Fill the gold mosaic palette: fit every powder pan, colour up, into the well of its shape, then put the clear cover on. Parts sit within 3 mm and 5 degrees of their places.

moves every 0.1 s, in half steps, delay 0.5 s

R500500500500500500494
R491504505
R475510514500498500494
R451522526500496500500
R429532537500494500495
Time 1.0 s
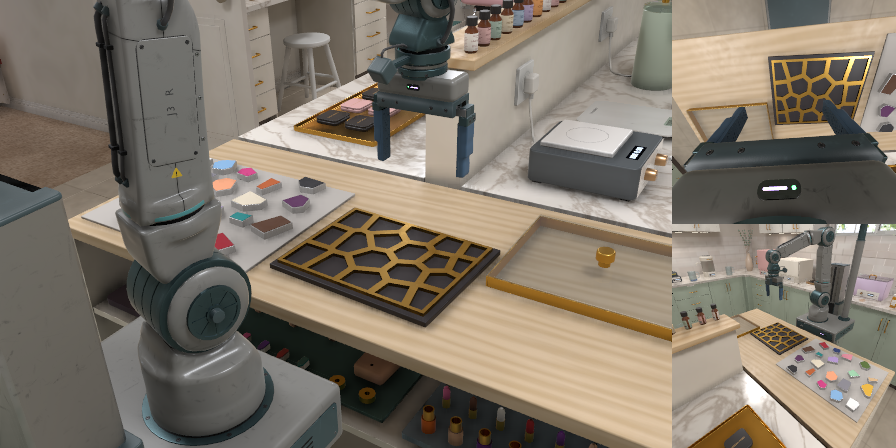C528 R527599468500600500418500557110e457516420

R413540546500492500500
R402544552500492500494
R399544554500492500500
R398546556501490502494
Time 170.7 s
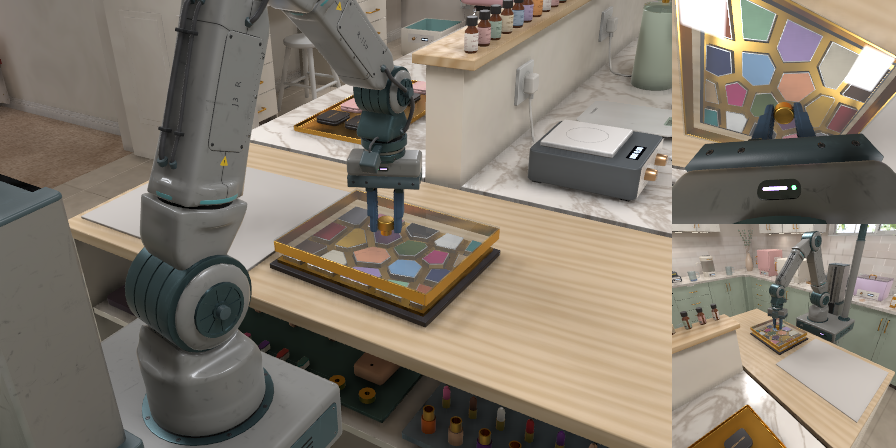C528 R515639496500600500402500521027e476522442

R500516500
R500512500
R500510500
R500508500
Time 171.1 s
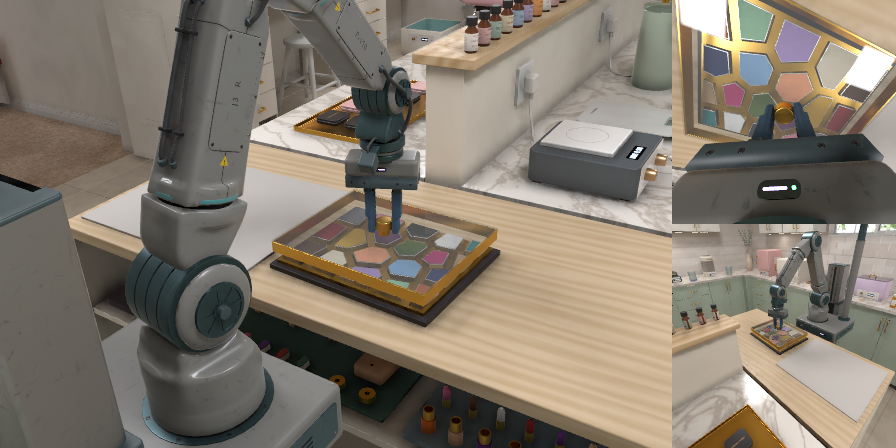C528 R515639496500600500402500521027e476522442

R500506500
R500504500
R500502500
hold
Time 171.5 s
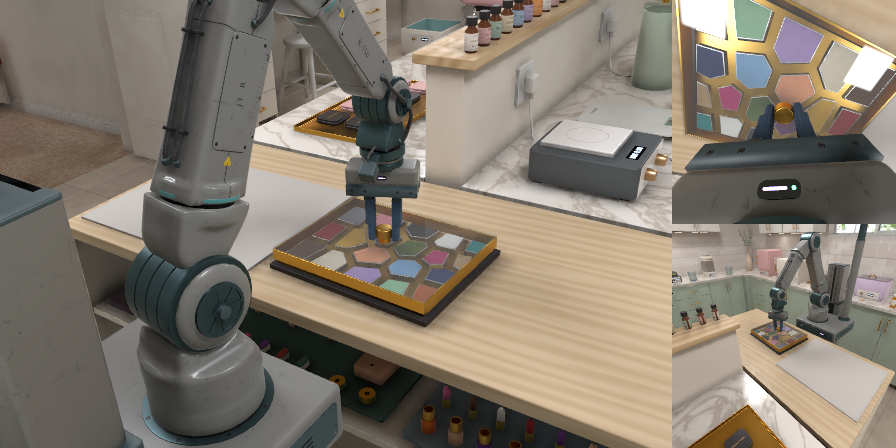C528 R515643496500600499402500521027e477523444

hold
R500502500500500500523
hold
R500502500
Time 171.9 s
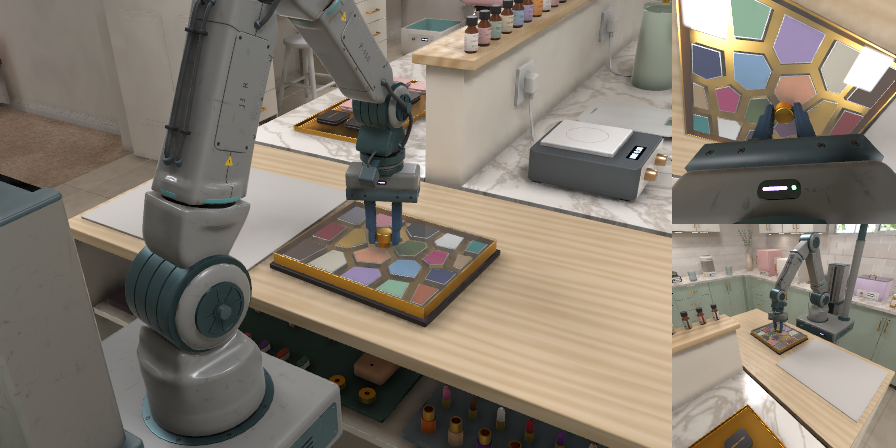C528 R515644496500600500402500521027e478524445

hold
R500490500500500500520
R500470500
R497446497
R495422491
R487412482
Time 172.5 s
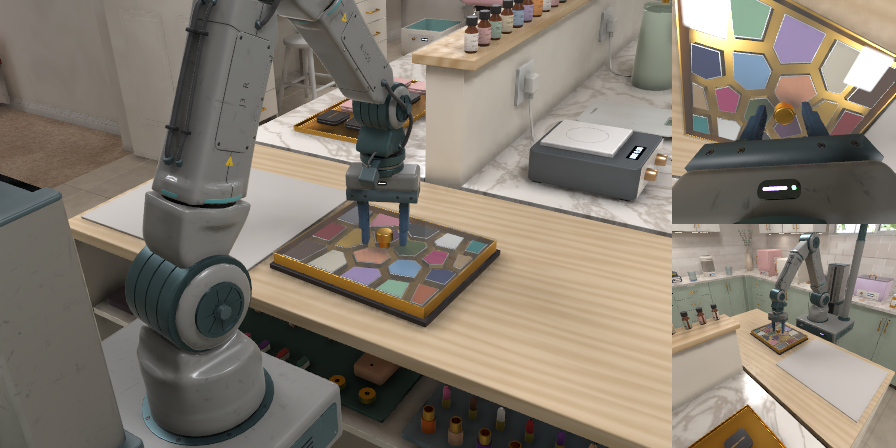C528 R515645496500600500402500520050e478524445

R477414470
R472430464
R474450467
R482472476
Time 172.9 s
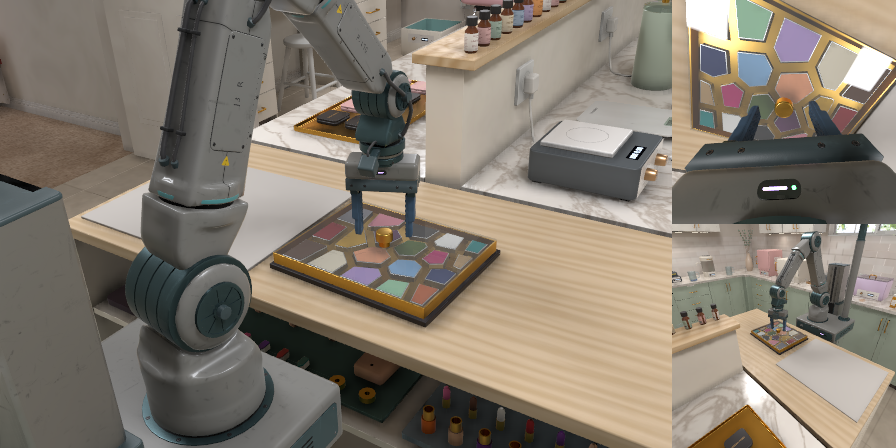C528 R514638496500600500402500521070e475522442

R492490488
hold
hold
hold
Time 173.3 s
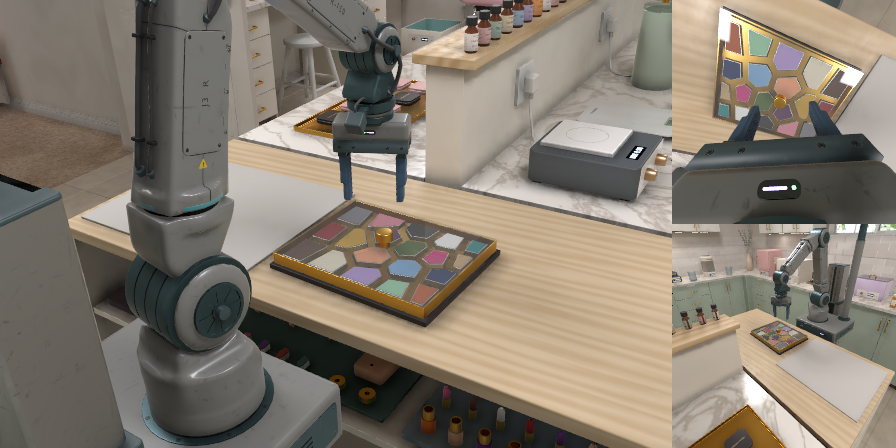C528 R510620490500600500402500520070e464517430

hold
hold
hold
hold
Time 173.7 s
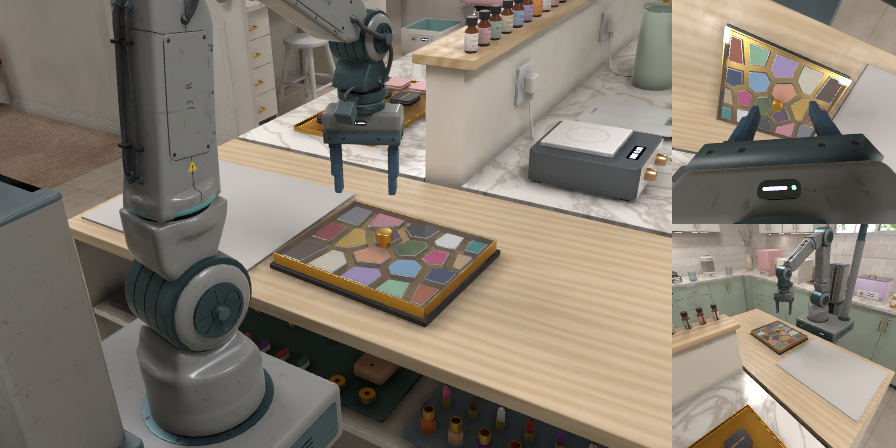C528 R508617487500600500402500521070e460517426

hold
hold
hold
hold
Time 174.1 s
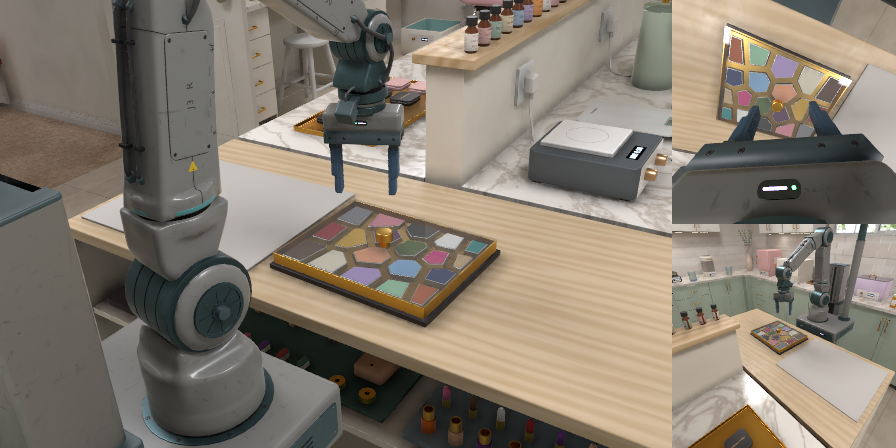C528 R508617487499600500402500521070e460517426

hold
hold
hold
hold
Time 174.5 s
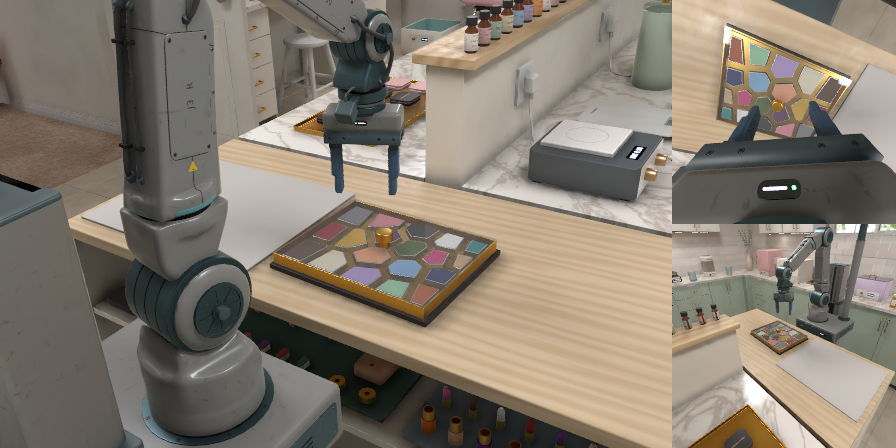C528 R508617487499600500402500521070e460517426

done
